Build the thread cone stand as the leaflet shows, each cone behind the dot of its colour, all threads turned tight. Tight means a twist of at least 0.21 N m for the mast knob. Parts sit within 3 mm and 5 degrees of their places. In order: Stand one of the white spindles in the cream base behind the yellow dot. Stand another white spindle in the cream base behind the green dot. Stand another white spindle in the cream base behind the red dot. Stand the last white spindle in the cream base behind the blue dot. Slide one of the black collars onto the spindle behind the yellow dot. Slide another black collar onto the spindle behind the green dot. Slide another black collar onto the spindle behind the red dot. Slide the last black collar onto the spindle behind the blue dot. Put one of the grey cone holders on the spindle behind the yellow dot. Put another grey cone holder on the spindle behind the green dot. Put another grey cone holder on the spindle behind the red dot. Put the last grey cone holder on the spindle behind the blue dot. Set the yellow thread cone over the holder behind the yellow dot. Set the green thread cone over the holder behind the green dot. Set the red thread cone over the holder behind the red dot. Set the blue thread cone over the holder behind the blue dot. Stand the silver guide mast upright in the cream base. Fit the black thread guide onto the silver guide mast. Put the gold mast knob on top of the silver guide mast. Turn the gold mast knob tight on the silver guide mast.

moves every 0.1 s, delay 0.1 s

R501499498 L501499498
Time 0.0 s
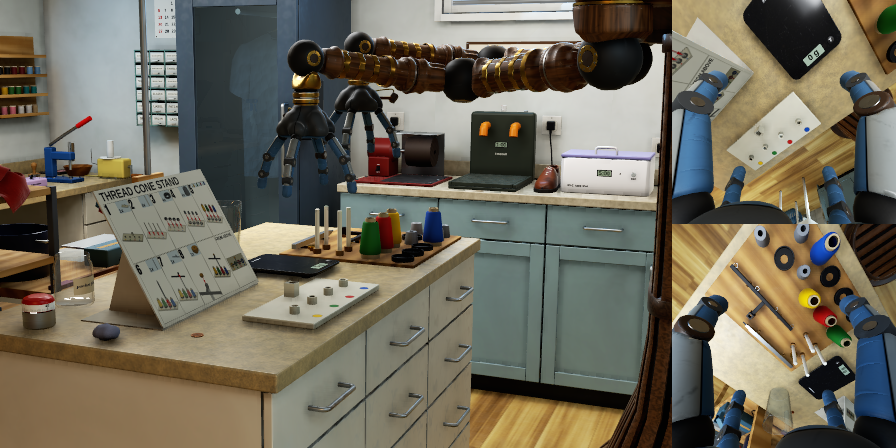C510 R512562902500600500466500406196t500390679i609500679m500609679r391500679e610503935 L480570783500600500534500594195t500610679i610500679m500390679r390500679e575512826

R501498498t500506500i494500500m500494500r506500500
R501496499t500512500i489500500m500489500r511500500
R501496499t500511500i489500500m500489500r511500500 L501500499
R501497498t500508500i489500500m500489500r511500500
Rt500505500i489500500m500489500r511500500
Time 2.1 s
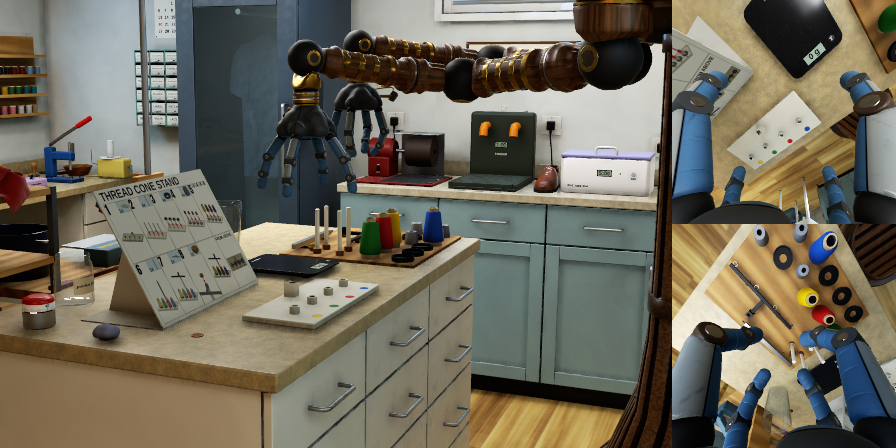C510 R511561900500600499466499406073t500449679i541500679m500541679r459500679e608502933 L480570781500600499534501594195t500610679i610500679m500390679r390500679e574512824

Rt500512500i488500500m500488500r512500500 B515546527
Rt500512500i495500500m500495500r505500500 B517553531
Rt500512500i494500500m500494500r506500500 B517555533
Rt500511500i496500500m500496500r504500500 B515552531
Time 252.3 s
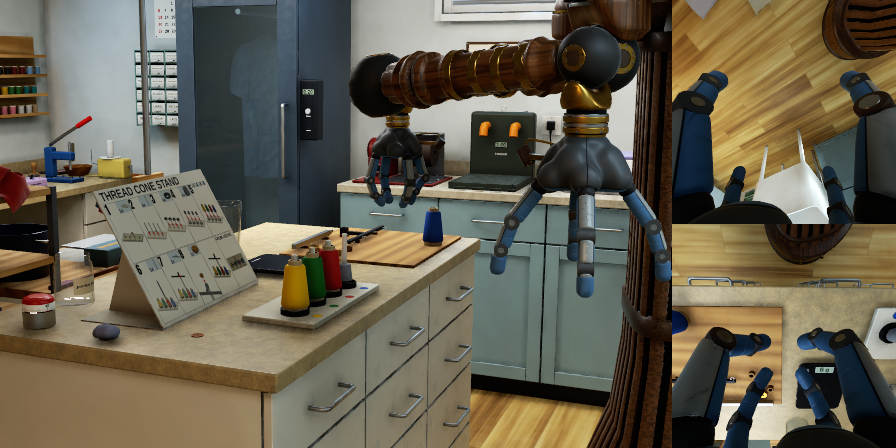C510 R536586838499600499408499461059t500461678i539500679m500539678r461500678e608511915 L582571568500600500518500598195t500610679i610500679m500390679r390500679e518511648

R529497559e561491511
R529497559e558493506
R529497559e557491503
R530498558
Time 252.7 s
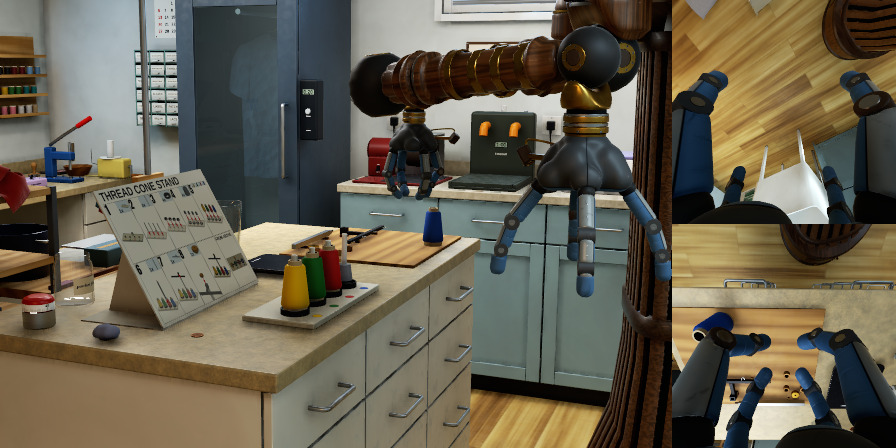C510 R548585865499600499408499461059t500461678i539500679m500539678r461500678e637507920 L582571569500600500518500598195t500610679i610500679m500390679r390500679e518511648

R528498555
R525498550
R520501541e529494496
R515508529
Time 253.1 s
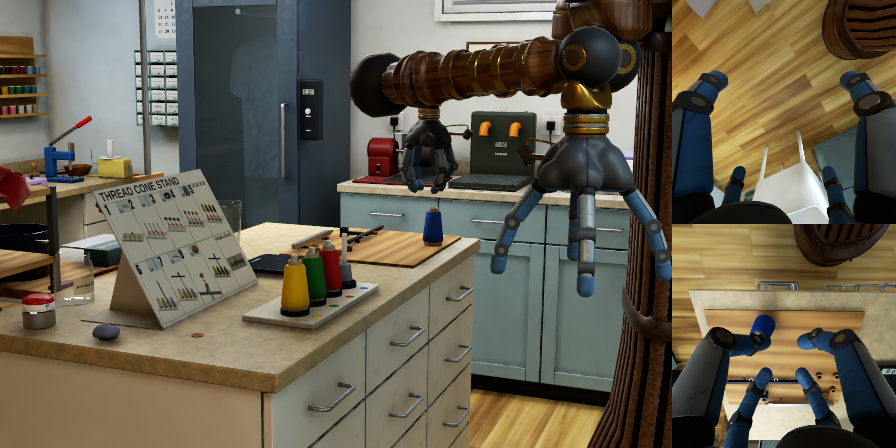C510 R559585889500600499408499461059t500461678i539500679m500539678r461500678e660506919 L582571569500600500518500598195t500610679i610500679m500390679r390500679e518511648

R509512517
R504513507
R502510502
hold
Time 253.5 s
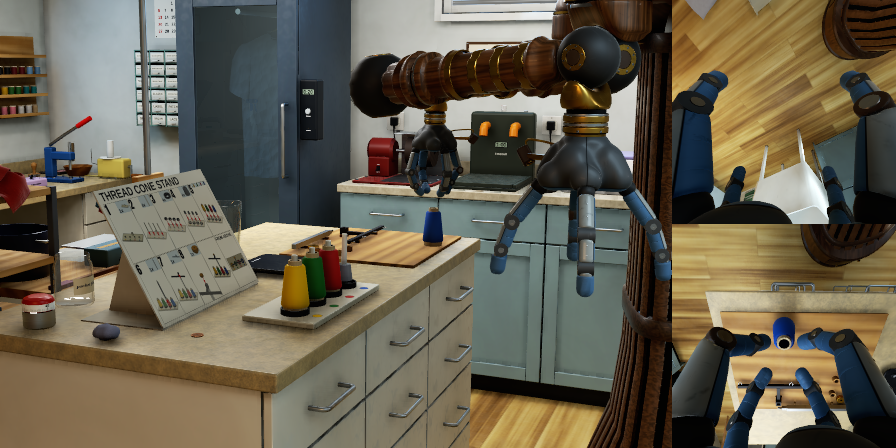C510 R564589898500600499408500461059t500461678i539500679m500539678r461500678e666507918 L582571569500600500518500598195t500610679i610500679m500390679r390500679e518511648

hold
hold
hold
R500499499
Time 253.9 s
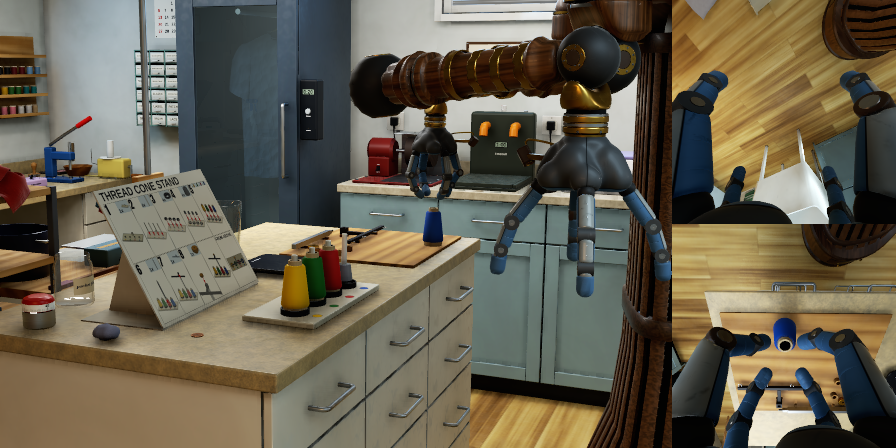C510 R564590899500600500408500461059t500461678i539500679m500539678r461500678e666507918 L582571569500600500518500598195t500610679i610500679m500390679r390500679e518511648

R500500498
R501500498
hold
hold
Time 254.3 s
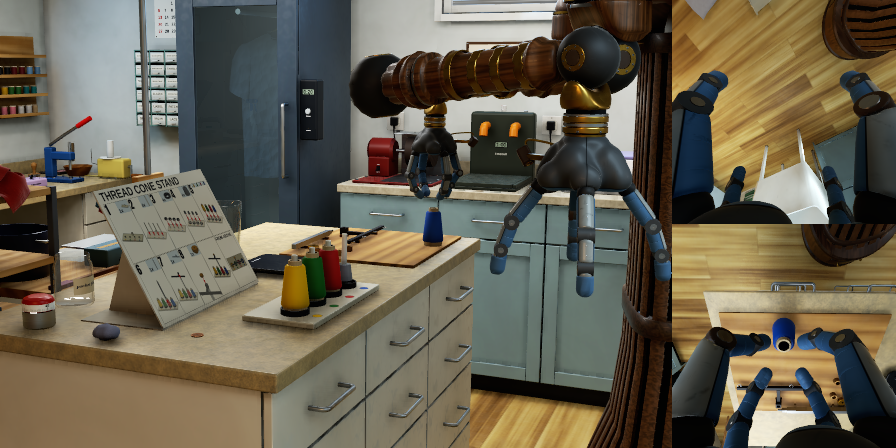C510 R564591898500600500408500461059t500461678i539500679m500539678r461500678e665507918 L582571569500600500518500598195t500610679i610500679m500390679r390500679e518511648

hold
R501503499
R501509499
R501519499
R501527499
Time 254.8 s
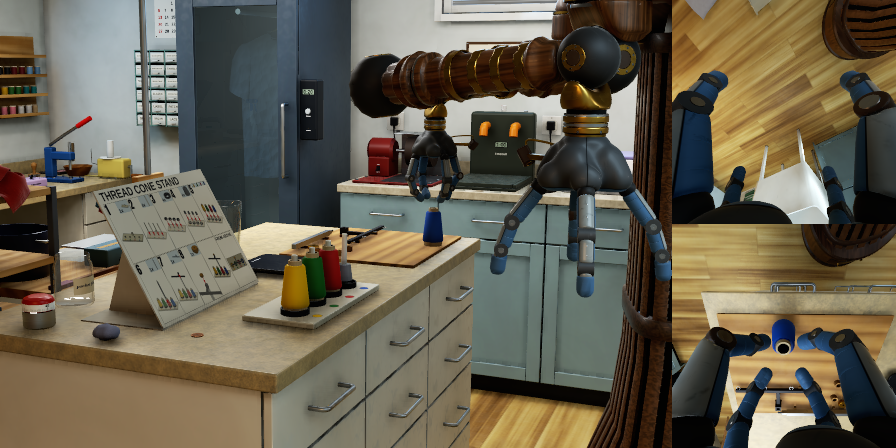C510 R564594898500600500408500461059t500461678i539500679m500539678r461500678e665509918 L582571569500600500518500598195t500610679i610500679m500390679r390500679e518511648

R502529499e498514499
R502526499
R501519499
R501512499
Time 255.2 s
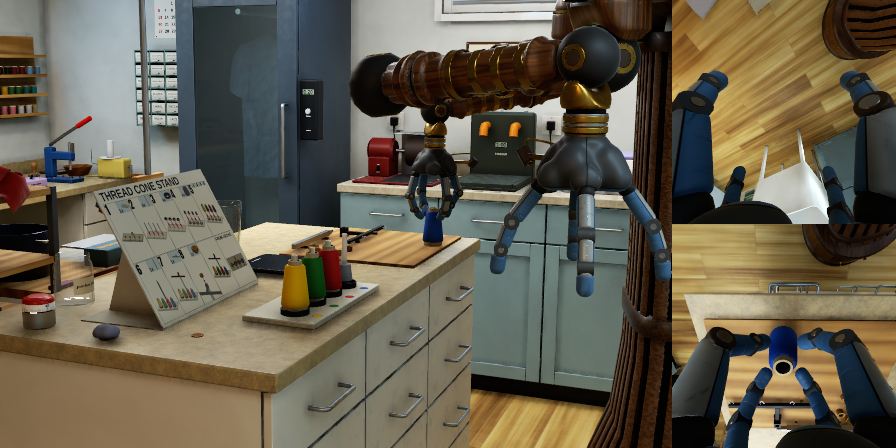C510 R564606897500600500408500461059t500461678i539500679m500539678r461500678e665515918 L582571569500600500518500598195t500610679i610500679m500390679r390500679e518511648

R501504500
hold
Rt500502500i498500500m500498500r502500500
Rt500504500i496500500m500496500r504500500
Ri496500500
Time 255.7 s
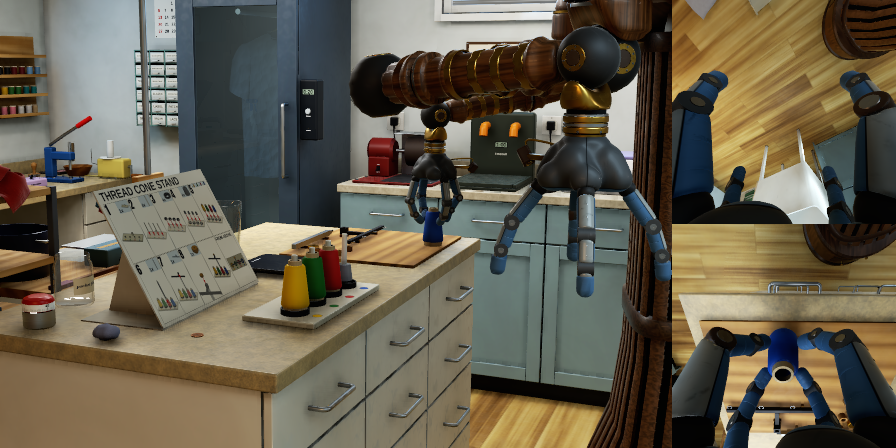C510 R564608898500600500408500461058t500461678i539500679m500539678r461500678e665517917 L582571569500600500518500598195t500610679i610500679m500390679r390500679e518511648

Rt500504500i496500500m500496500r504500500
Rt500504500i496500500m500496500r504500500
Ri496500500m500496500r504500500
Rt500504500i495500500m500496500r504500500
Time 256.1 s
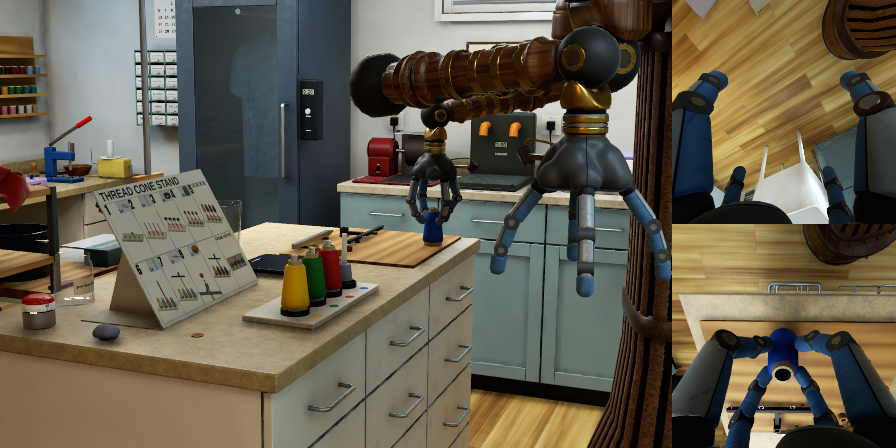C510 R564608898500600500408500461048t500467678i534500679m500534679r466500678e665517917 L582571569500600500518500598195t500610679i610500679m500390679r390500679e518511648

Rt500504500i495500500m500496500r504500500
Rt500501500i495500500m500496500r499500500
R501500499i499500500m501500500r501500500
Rt500506497i492500496m500492496r509500496
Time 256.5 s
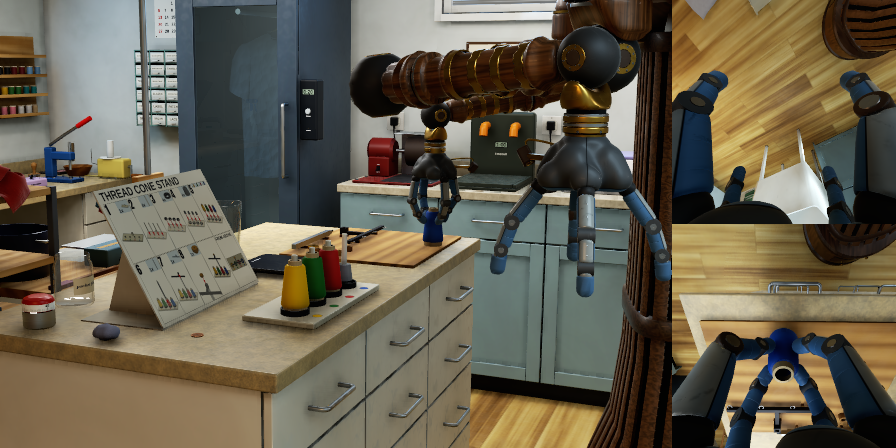C510 R564608898500600500408500461042t500469679i529500679m500530679r467500679e665517917 L582571569500600500518500598195t500610679i610500679m500390679r390500679e518511648

Rt500512495i484500492m500484492r519500492
Rt500516492i478500488m500478488r524500488
hold
hold
R501493500i479499489m500479490
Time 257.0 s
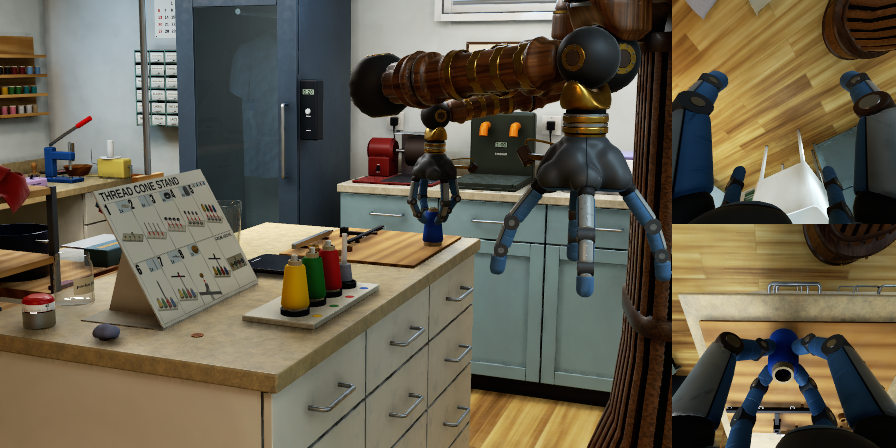C510 R564608897500600500408500461038t500471678i528501678m500529678r470500678e664517917 L582571569500600500518500598195t500610679i610500679m500390679r390500679e518511648

R500486499t500514493
R499477495
R496470489
R489472477
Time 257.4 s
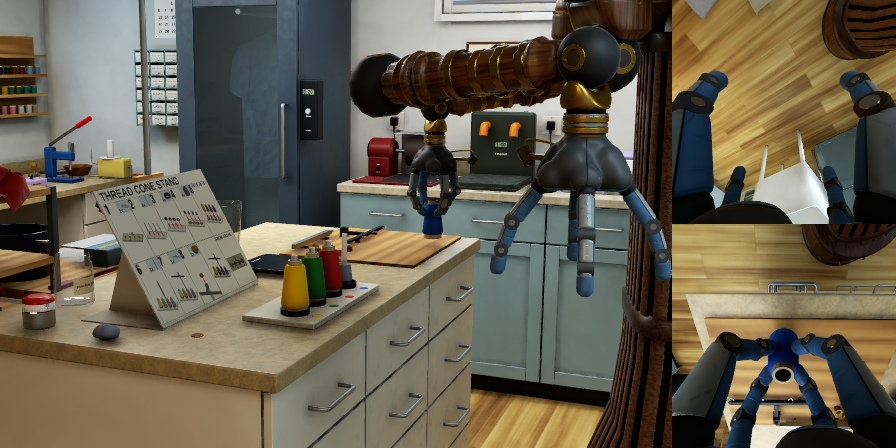C510 R563601896500600500408500461038t500471678i528500678m500529678r470500678e665515918 L582571569500600500518500598195t500610679i610500679m500390679r390500679e518511648

R483480463e469492506
R476485451e458495507
R473486445e448499505
R472486442e442501502
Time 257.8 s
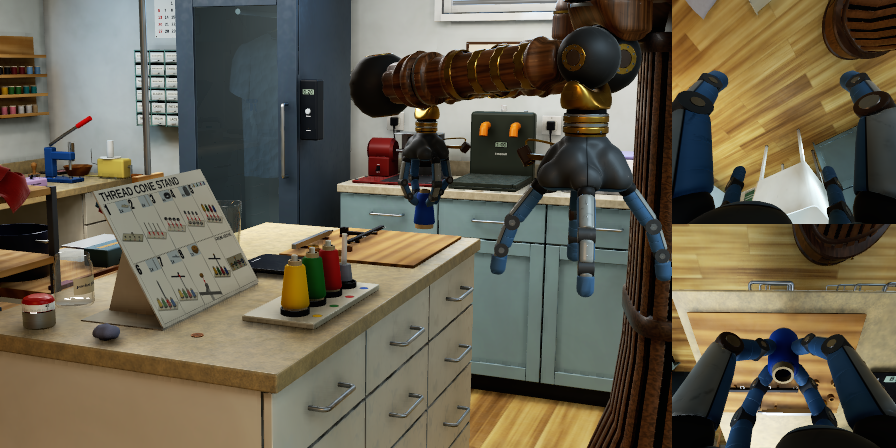C510 R555592878500600500408500461038t500471678i528500678m500529678r470500678e653511920 L582571569500600500518500598195t500610679i610500679m500390679r390500679e518511648

R472486442e439500499
R473486442
R473486441
R472486442e432500485
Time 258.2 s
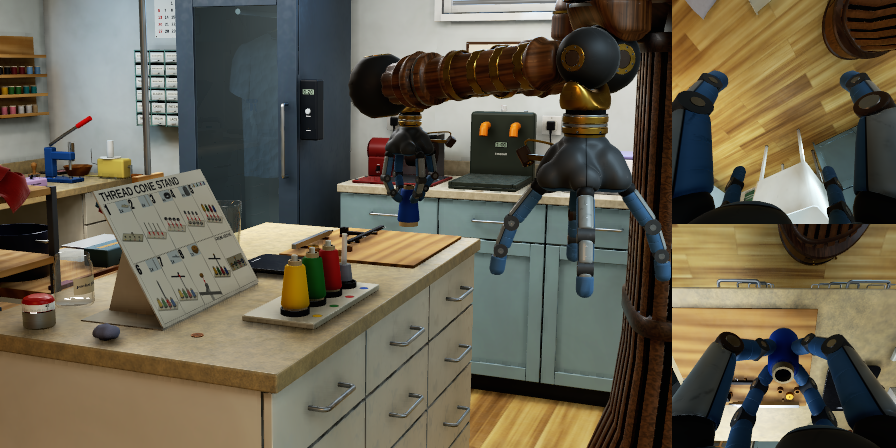C510 R542586853500600501408500461038t500471678i528500678m500529678r470500678e626511919 L582571569500600500518500598195t500610679i610500679m500390679r390500679e518511648

R472487442e433498481
R473487442e434497476
R472486442e435498471
R472486442e438497468
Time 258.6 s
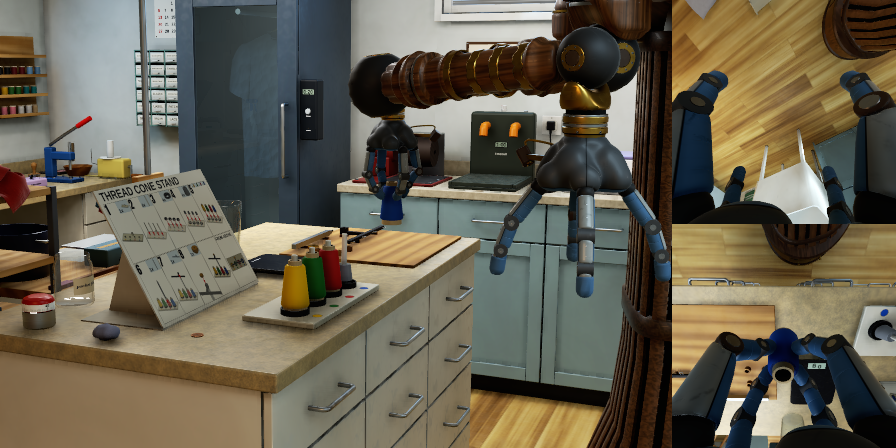C510 R530581826500600501408501461038t500471678i528500678m500529678r470500678e597509911 L582571568500600500518500598195t500610679i610500679m500390679r390500679e518511648

R473486443e440495462
R473486443e444496459
R473486442e448494457
R473487443e451493453
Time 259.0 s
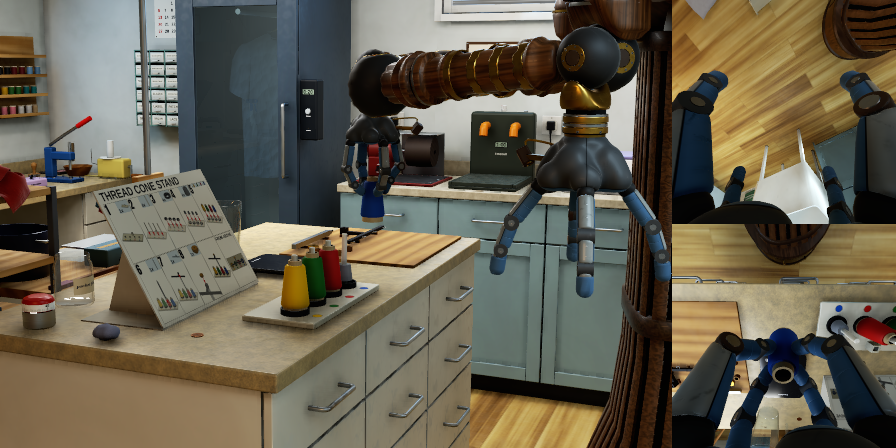C510 R517575800501600501408501461038t500471678i528500678m500529678r470500678e570507894 L582571568500600500518500598195t500610679i610500679m500390679r390500679e518511648

R473486444e456495452
R476487449e464495456
R480491457e471494460
R485498468
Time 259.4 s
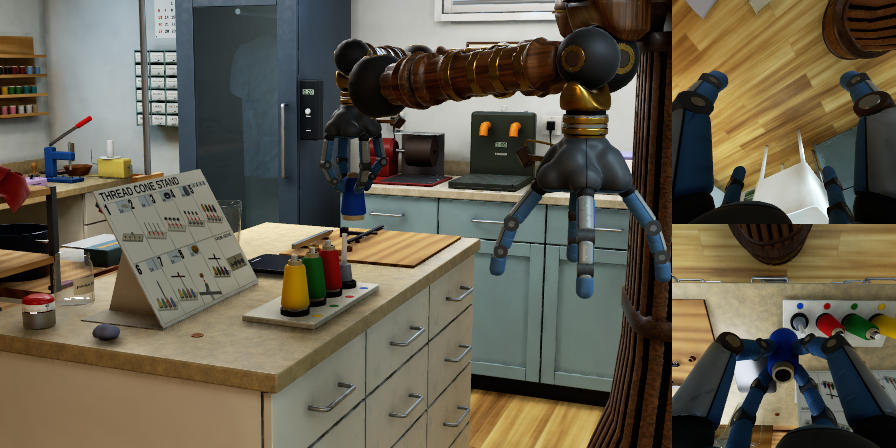C510 R506569776501600501408501461038t500471678i528500678m500529678r470500678e550504873 L582571568500600500518500598195t500610679i610500679m500390679r390500679e518511648

R490505479
R495510491
R499511498
R501507501
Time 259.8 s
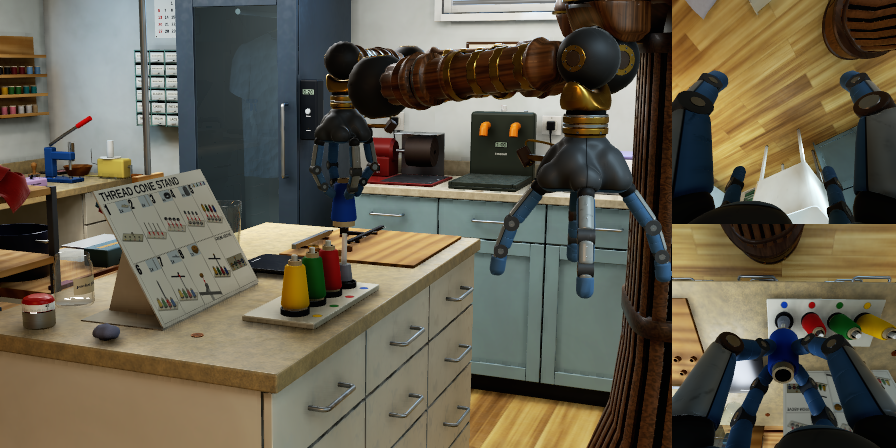C510 R501572767500600501408501461038t500471678i528500678m500529678r470500678e544504863 L582571568500600500518500598195t500610679i610500679m500390679r390500679e518511648

hold
hold
hold
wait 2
R502499502
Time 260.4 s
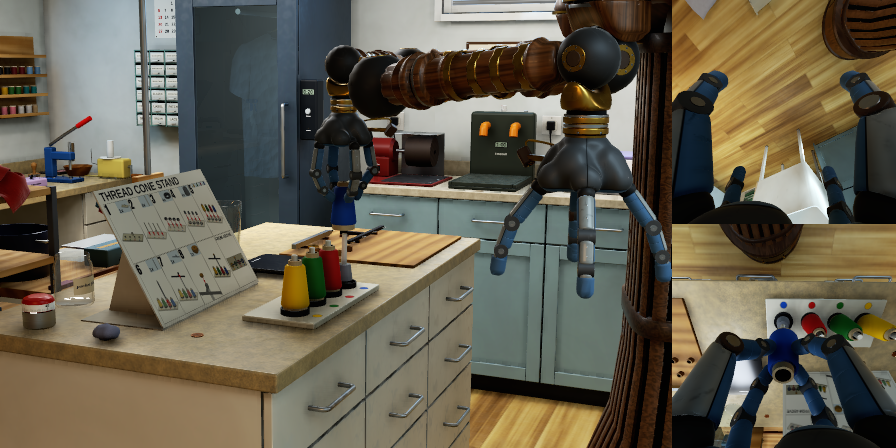C510 R501574767500600500408500461038t500471678i528500678m500529678r470500678e544506863 L582571568500600500518500598195t500610679i610500679m500390679r390500679e518511648

R502499503
R501499502
Ri479498489m499480490r523499489
hold
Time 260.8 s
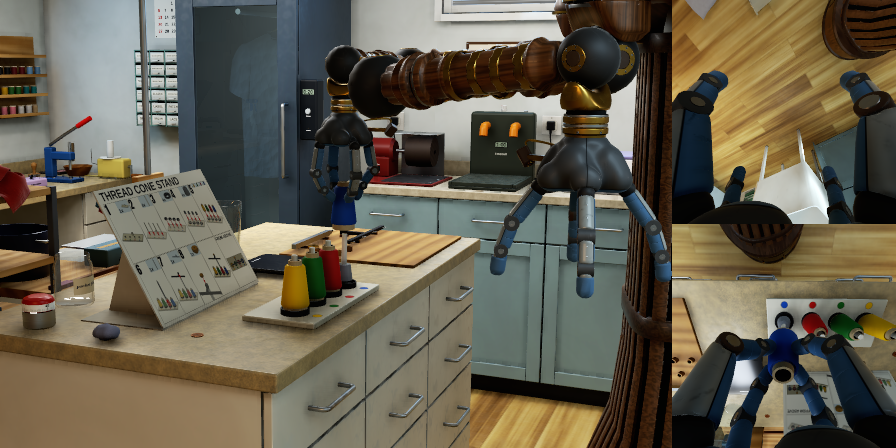C510 R501574768500600500408500461038t500471678i528500678m500529678r470500678e545506863 L582571568500600500518500598195t500610679i610500679m500390679r390500679e518511648

R502500501
R502503501
R501508500
R501517500
R502526500e499512496
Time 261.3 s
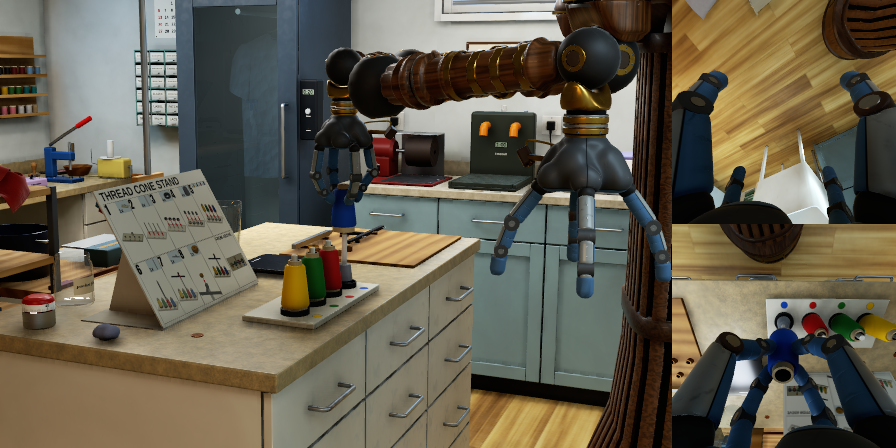C510 R501576768500600500408500461038t500471678i528500678m500529678r470500678e544507863 L582571568500600500518500598195t500610679i610500679m500390679r390500679e518511648

R502534501
R501538501500500500500
R501536501
R501528501
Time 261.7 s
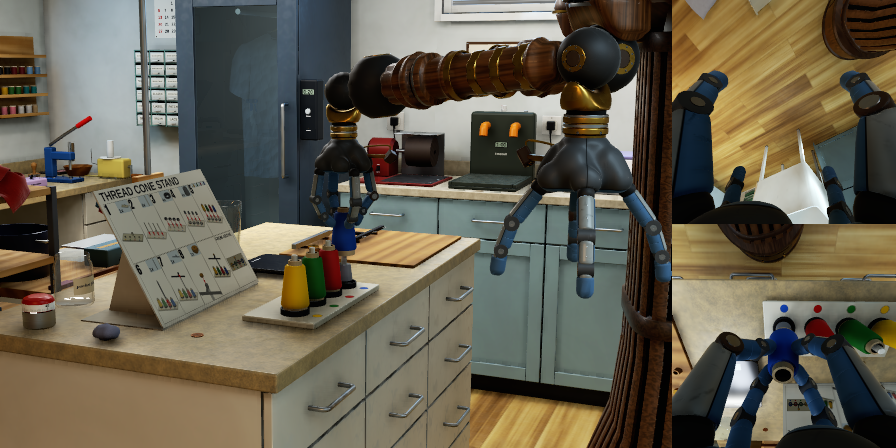C510 R501590768501600500408501461038t500471678i528500678m500529678r470500678e545515862 L582571568500600500518500598195t500610679i610500679m500390679r390500679e518511648

R502519501e500509497
R502511501
R502504501
hold
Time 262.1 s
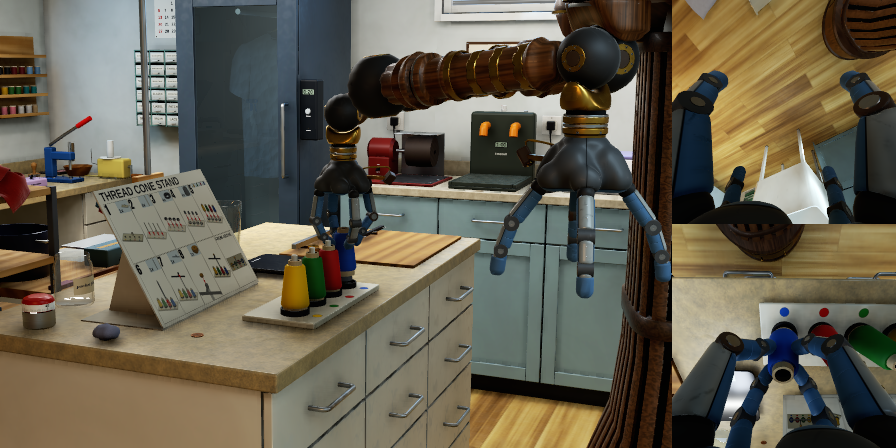C510 R501600768501600501408501461038t500471678i528500678m500529678r470500678e545520862 L582571568500600500518500598195t500610679i610500679m500390679r390500679e518511648

hold
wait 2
R501499500
hold
hold
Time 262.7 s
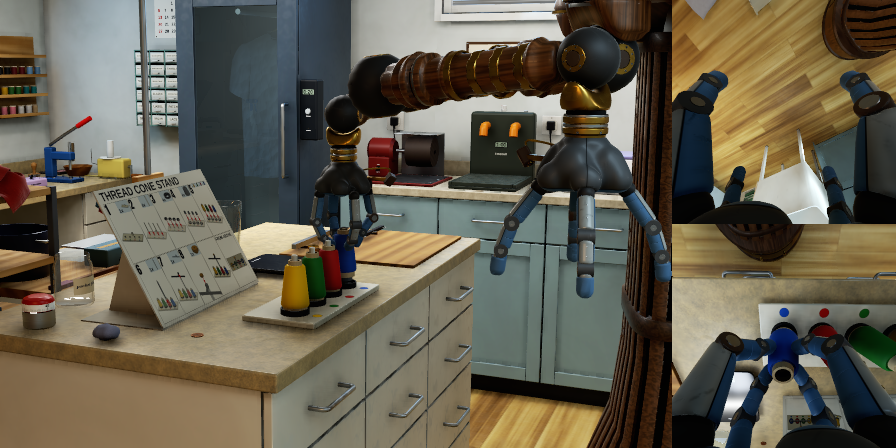C510 R501600767500600500408501461038t500471678i528500678m500529678r470500678e546520862 L582571568500600500518500598195t500610679i610500679m500390679r390500679e518511648

R501502501
R500506500501500501500
R501508500
R501508501
